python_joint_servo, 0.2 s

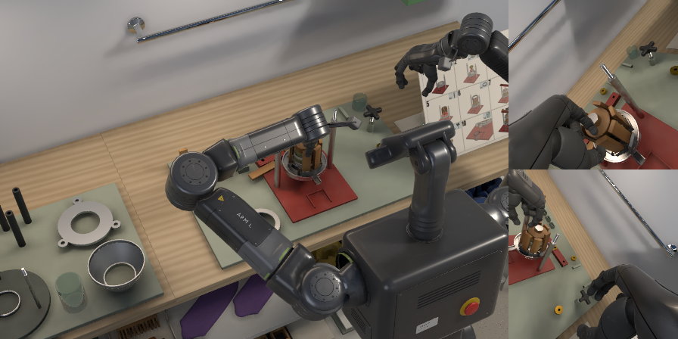R joints 107 63 -58 108 96 -91 19, 460 -260 283, 0 0 -100, 87 50 0, 43, tips 15 18 124, 23 76 125, 6 76 125, -9 40 66, -21 39 59. L joints 122 30 -97 115 73 -70 72, 481 19 173, 4 -2 -100, -94 33 -4, 8, tips 15 -30 124, 15 -64 125, 7 -43 73, -10 -40 66, -22 -39 60. Torso joints 190. Base. Camera -571 635 1434, 61 -28 -74, -42 -91 -1
right.servo_j([1.875, 1.095, -1.012, 1.894, 1.667, -1.585, 0.324])
right.gripper.move(0.043)
right.move_thumb(0.015, 0.018, 0.124)
right.move_index(0.023, 0.076, 0.125)
right.move_middle(0.006, 0.076, 0.125)
right.move_ring(-0.009, 0.040, 0.066)
right.move_little(-0.021, 0.039, 0.059)
left.servo_j([2.137, 0.526, -1.693, 2.011, 1.281, -1.225, 1.255])
left.gripper.move(0.008)
left.move_thumb(0.015, -0.030, 0.124)
left.move_index(0.015, -0.064, 0.125)
left.move_middle(0.007, -0.043, 0.073)
left.move_ring(-0.010, -0.040, 0.066)
left.move_little(-0.022, -0.039, 0.060)
torso.move(0.190)
base.move(0.000, 0.000, 0.000)

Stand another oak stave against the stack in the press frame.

right.move_little(-0.022, 0.039, 0.060)
left.servo_j([2.175, 0.518, -1.654, 1.941, 1.357, -1.258, 1.192])
left.move_index(0.015, -0.063, 0.125)
left.move_middle(0.006, -0.043, 0.074)
left.move_little(-0.021, -0.039, 0.060)
